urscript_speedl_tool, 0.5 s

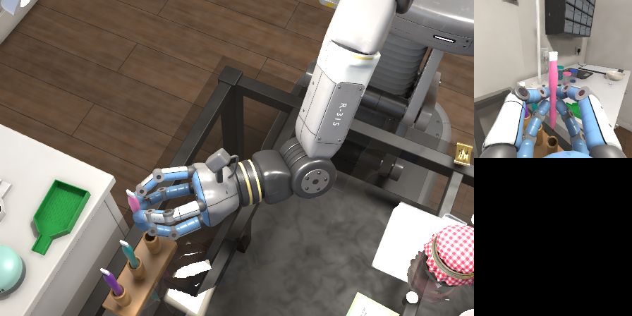R -137 686 280, -96 -3 -29, -23 70 68, 14, tips 0 -14 122, 14 0 121, 0 14 121, -14 0 122. Camera 838, -2 89 46, 100 2 0

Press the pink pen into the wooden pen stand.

speedl(in_tool([-0.039, 0.035, -0.008, -0.04, -0.05, 0.00]), a=5)
rq_move(255)
set_thumb([0.000, 0.002, 0.000])
set_index([0.000, -0.002, 0.002])
set_middle([0.000, 0.000, 0.000])
set_ring([0.000, -0.002, 0.000])
